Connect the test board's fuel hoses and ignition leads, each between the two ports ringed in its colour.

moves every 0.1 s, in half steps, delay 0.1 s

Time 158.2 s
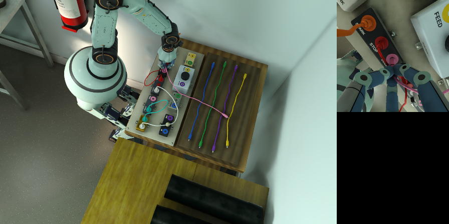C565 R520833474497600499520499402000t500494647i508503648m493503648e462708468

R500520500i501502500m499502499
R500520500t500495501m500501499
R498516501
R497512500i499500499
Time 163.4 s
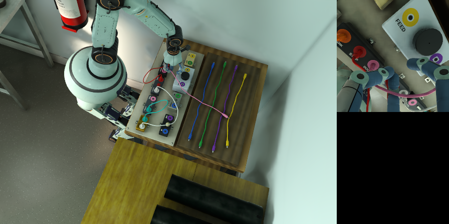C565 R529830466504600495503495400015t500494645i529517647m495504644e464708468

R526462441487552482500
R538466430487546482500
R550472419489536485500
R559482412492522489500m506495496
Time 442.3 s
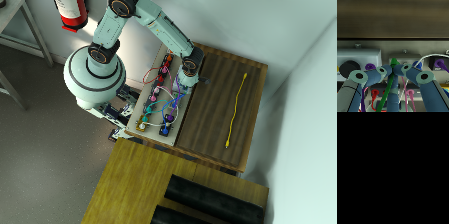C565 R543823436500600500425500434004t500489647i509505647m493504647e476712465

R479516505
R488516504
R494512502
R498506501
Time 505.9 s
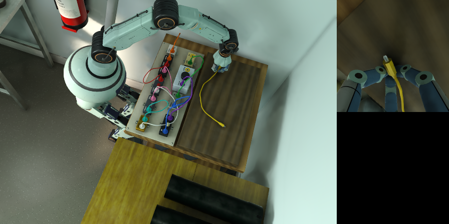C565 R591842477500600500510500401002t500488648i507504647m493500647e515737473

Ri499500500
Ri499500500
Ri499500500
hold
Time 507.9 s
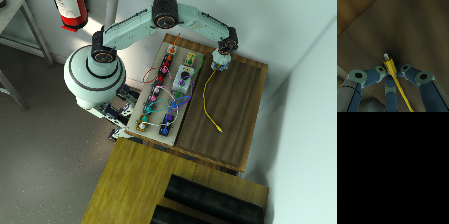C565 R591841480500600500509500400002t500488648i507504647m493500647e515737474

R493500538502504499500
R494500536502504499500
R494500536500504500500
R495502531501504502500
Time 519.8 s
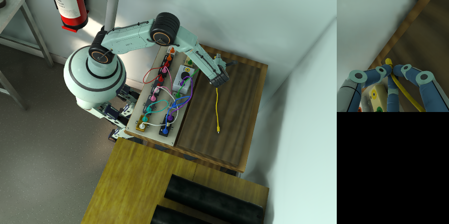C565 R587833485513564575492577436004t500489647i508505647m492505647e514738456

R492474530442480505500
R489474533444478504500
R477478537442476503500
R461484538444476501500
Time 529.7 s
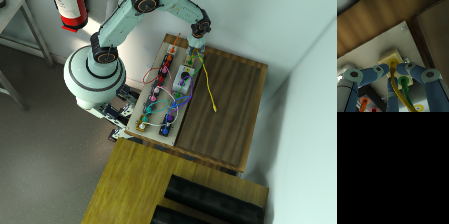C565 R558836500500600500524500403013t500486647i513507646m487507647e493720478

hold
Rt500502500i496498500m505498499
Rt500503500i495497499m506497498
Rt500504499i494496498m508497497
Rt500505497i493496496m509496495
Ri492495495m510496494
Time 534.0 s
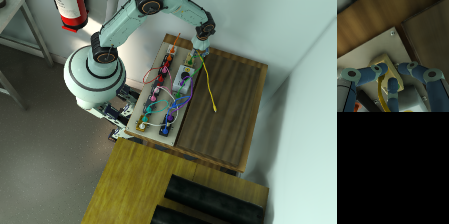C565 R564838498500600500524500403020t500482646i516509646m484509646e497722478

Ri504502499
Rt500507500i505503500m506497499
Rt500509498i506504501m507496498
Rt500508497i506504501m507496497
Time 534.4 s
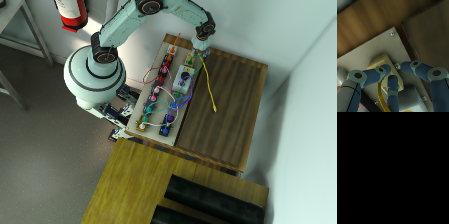C565 R564838498500600500524500403015t500489647i521512646m490505646e497722478

Ri507504501m506497497
Rm505497498
Rt500502499i504502500
hold
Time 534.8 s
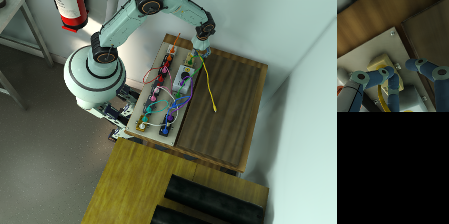C565 R564838498500600500524500403015t500494646i528516647m494505645e497722478

hold
R510478493500504500500
R521452482499508498500
R530432470498520497500
R538424460496534495500
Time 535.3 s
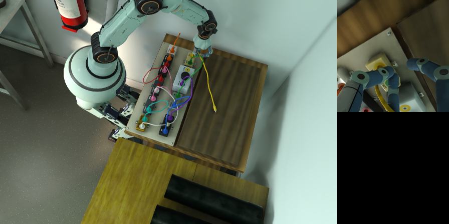C565 R566833496500600500521500402016t500493646i529517647m494504645e496721477

R547426453496538495500
R554436448494534495500
R563456441492528496500
R573478437490520497500
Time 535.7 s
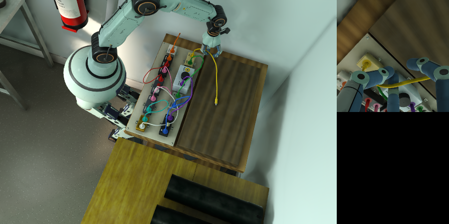C565 R576817486504600496495497400016t500493646i529517647m494504645e495721475

R578498438490510500500
R578510438488504501500
R580516437488500501500
R578518440488500501500
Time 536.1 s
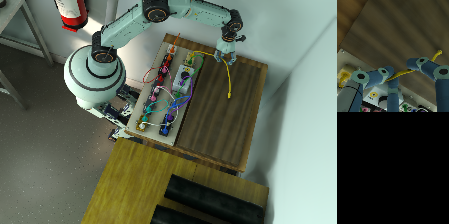C565 R593815472503599489485489402015t500493646i529517647m495504645e507730473

R573518444488500501500
R567516449490500500500
R559514455491500494500
R549514462491498487500
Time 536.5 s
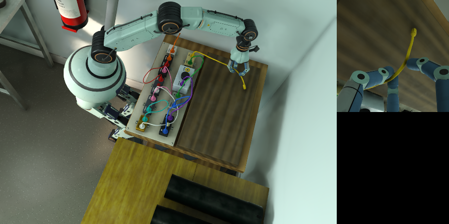C565 R608819460502598482485482403015t500493646i529517646m495503645e521745472

R542512466487498479500
R540512466484498472500
R533510471483496463500
R525510477482496459500
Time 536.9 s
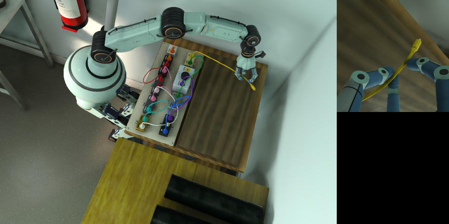C565 R619822452515595473483476404015t500493646i529517646m495504645e523748470

R515508484484496462500
R512508489488496467500
R510506493492498476500
R505504496494498485500
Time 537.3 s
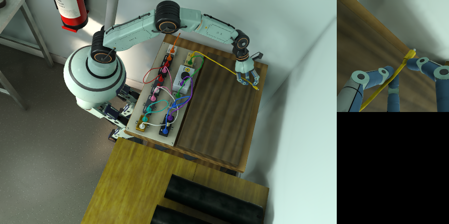C565 R624824448541584464479470407015t500493646i529517646m496504645e517739470

R503502498496498491500
hold
hold
hold
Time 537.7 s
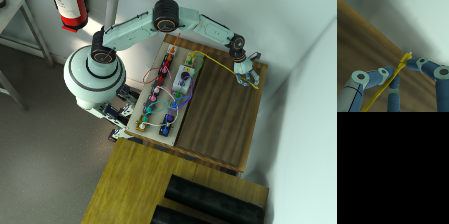C565 R625824447548579462478469407015t500493646i529517646m496504645e516738470

R497500502t500497501i498499500m495501502
R495500504i496498500
R494500505
R492500506i496498500
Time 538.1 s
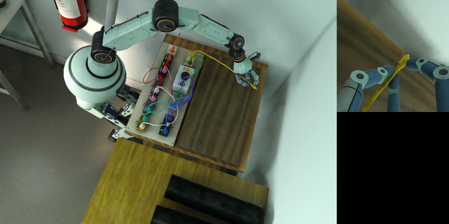C565 R624824448548579462478469407017t500491647i528516646m493505646e515737471

R492500506i496498500
R494500505i496498500
R494500505i496498500
R495500506i496498500
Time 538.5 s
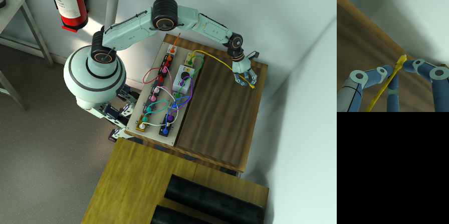C565 R623824449548579462478469407015t500490647i523513646m492505646e514736471

R495500506i496497500
R494500505i496497500
R494500505i496497500
R494500505i496498500
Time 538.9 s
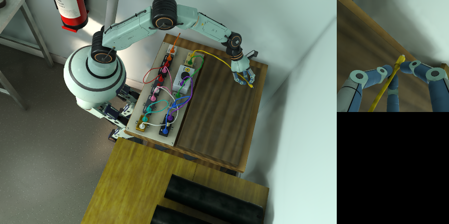C565 R621824450548579462478469407011t500490647i518511647m492505646e513735471

R494500505i496498500
R495500504i496498500
R497500502i496498500
Ri496497500
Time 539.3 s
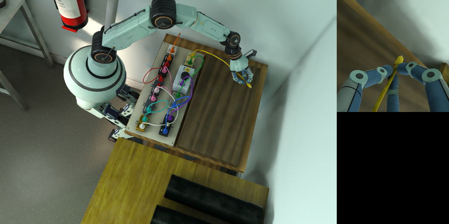C565 R620824451548579462478469407008t500490647i514508647m492505646e513735472

R498500501i496497500
Rt500506497i494496496m507496496
Rt500511494i488494492m513492492
Rt500511494i488493492m513492492
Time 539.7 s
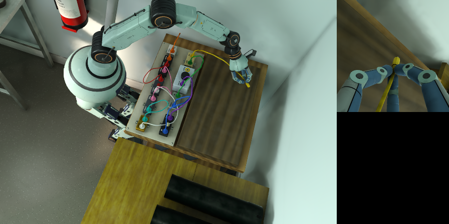C565 R620824451548579462478469407004t500491646i510505647m492505646e512734472

Rt500510496i490494494m511493494
Rt500498501i497499501m500500502
Rm500500501
hold
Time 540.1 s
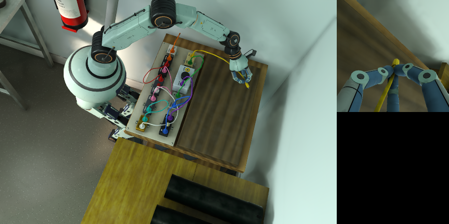C565 R620824451548579462478469407002t500492647i510505646m493504646e512734472

hold
hold
hold
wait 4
R476496505512510503500
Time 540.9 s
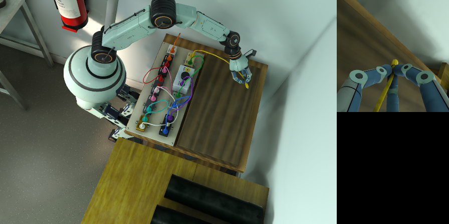C565 R620824451548579462478469407004t500489647i509505647m492504647e512734472

R453494510524520509500
R431490514533530515500
R417490519541536519500
R412490522543540521500
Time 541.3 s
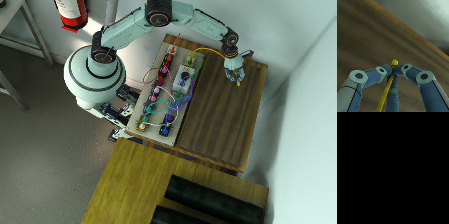C565 R608823454536589471463485408004t500489647i509505647m492504647e508730471

R411488523541542525500
R408490527536544528500
R411492531531540529500
R409494532525532524500
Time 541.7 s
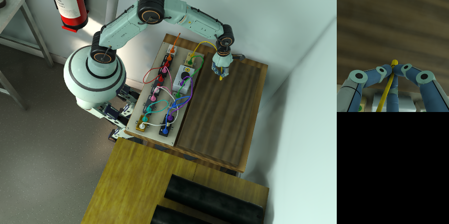C565 R588821459513599490437500422004t500489647i509505647m492504647e501725469

R410496533517524517500
R408498537509516513500
R410500539
R419502535502502503500
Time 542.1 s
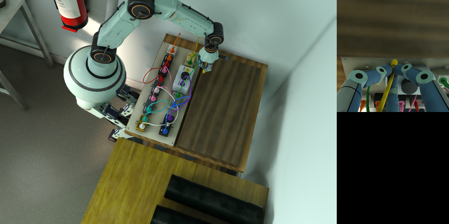C565 R568820467501600499426500433004t500489647i509505647m492504647e491719469

R432504530
R449506522
R461506518
R472508513
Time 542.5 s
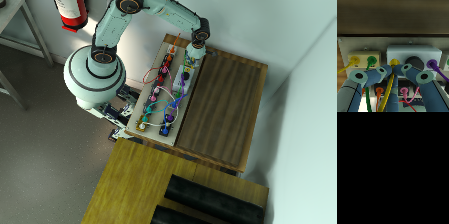C565 R554821473501600500425501433004t500489647i509505647m492504647e480714470

R483510507
R491508504501500502500
R497504502
hold
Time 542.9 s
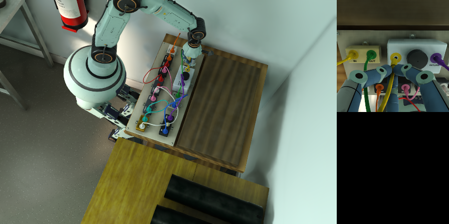C565 R550823475500600501425500433004t500489647i509505647m492504647e478713470

R500502500
hold
hold
hold
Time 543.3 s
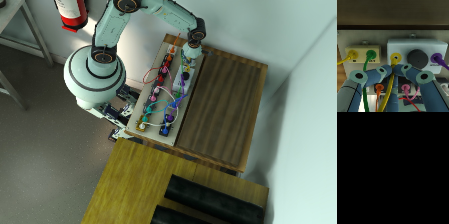C565 R550823475500600501425500433004t500489647i509505647m492504647e478713470

hold
R499502498
R498506497
R496508498
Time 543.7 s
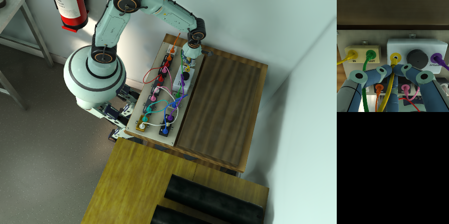C565 R550824474500600501425500433004t500489647i509505647m492504647e478713470

R496510501
R496510501
R498510501
R501512502
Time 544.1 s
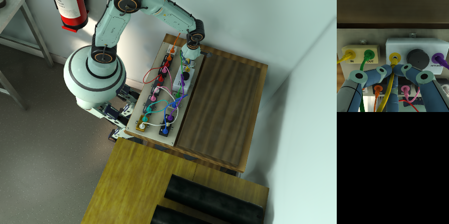C565 R549826474500600501426500433004t500489647i509505647m492504647e478713470

R504512502
R504512502
R502514499
R499512496
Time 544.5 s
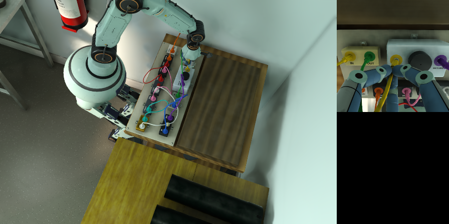C565 R550827475500600501425500433003t500489647i507503646m491504647e480713470

R498510491i499502501
R499510488m504501500
R499510488t500502499m505501499
Rt500503499i498500499m506500499
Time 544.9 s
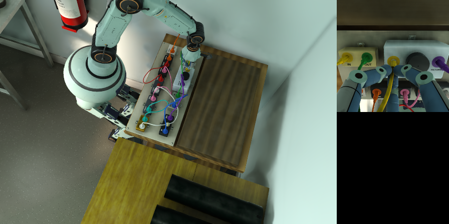C565 R550828473500600501425500433004t500489647i508506648m492505647e480714470

R499506498t500504498i497498498m506498498
Rt500504498i496496497m506497498
hold
hold
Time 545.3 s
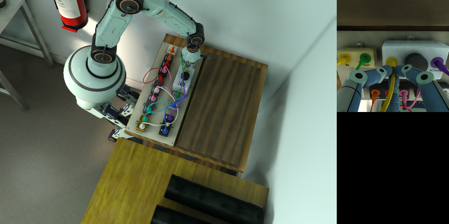C565 R550829472500600501425500433003t500490647i508506647m494505647e480714470

hold
R500506503
R501506504
R501510504
R500512503
R498514501t500500501i499498499m499498499
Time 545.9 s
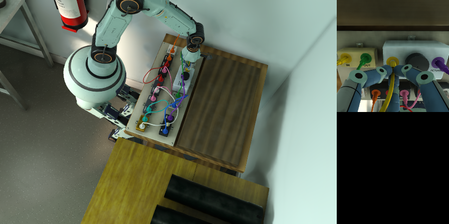C565 R550829473500600501425500433003t500490646i508506647m494505647e481714470

R498516501i498497499m498497499
R500516500t500501500i497496499m498496498
Rt500504499i496496499m498496499
Rt500506497i496496499
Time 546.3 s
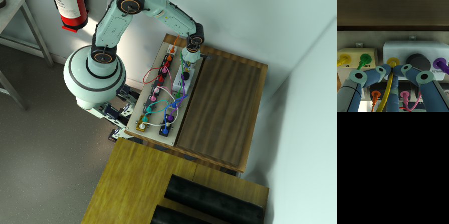C565 R550830473500600501425500433004t500488648i507504646m492504646e481714470

Rt500509496m500497501
hold
R497512500
R497514500t500504498i501500500m502502500
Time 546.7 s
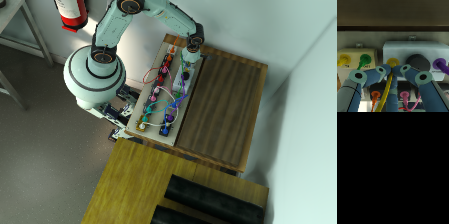C565 R550830473500600501425501433003t500488648i507504647m492503646e481714470

R497516500t500506497i501501500m504503500
R497520500t500508496
R497520500t500508495i500499500m505502500
R500518500t500508496i499497500m504500500
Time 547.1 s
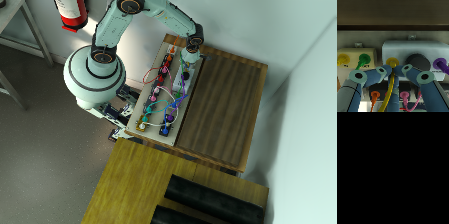C565 R549831473500600501425500433004t500490647i508506647m493506647e481714470

R500520500i498494500m504497500
R500522500498500501500
hold
Rt500500501i498498499m499497499
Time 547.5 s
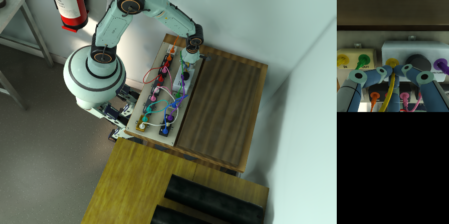C565 R550831473500600500425500433003t500490646i508505647m494506647e482714470

Ri497497498m498496498
Rt500501501i496496497m498496498
R497508500t500503500i495496497m498496498
R498494501t500504500i495495498m499495500
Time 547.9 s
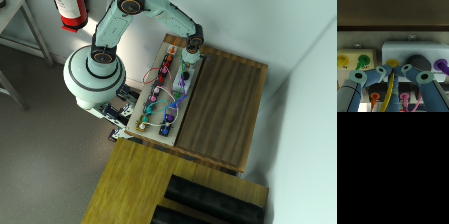C565 R550831473500600500425500433004t500489647i508505646m492505646e482714470

R500494500t500506498m501496501
Rt500502498i498499500m503503502
Rt500503496i498499499m506506501
Rt500505494i496498497m508508500
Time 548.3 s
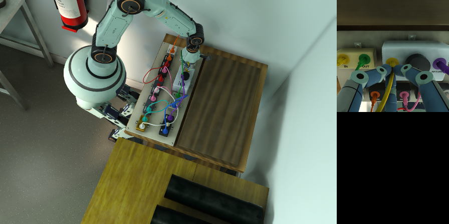C565 R550830473500600500425500433005t500488648i508505648m491502647e481714470

Rt500491498i504502499m498507501
Rt500481501i508504499m490504500
Rt500476503i511506500m489499500
Rt500474501i506503500m494498499
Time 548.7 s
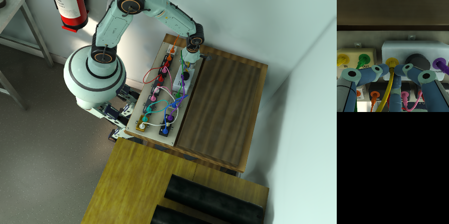C565 R550830473500600500425500433015t500480646i511506646m491510648e481714470

Rt500476499i501500500
Rt500485499i498499500
Rt500494499
hold
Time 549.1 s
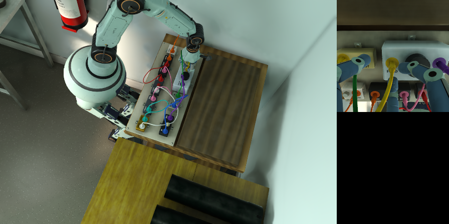C565 R550830473500600500425500433041t500450647i516509647m485508647e481714470

hold
hold
R503478483500492500500t500505500i524514500m475515499
R511456465500480500500t500493500i535520500m465521499
R534446455500462500500m469518499
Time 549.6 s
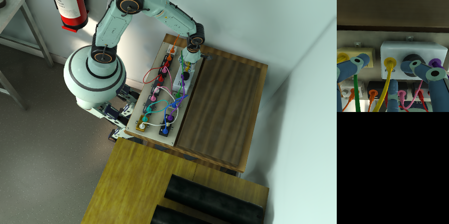C565 R550827470500600500429500430057t500451646i526515648m474515648e480714470

R561452458500450500500t500492500
R588458461500448500500
R602464463499456498500
R610466467499470498500
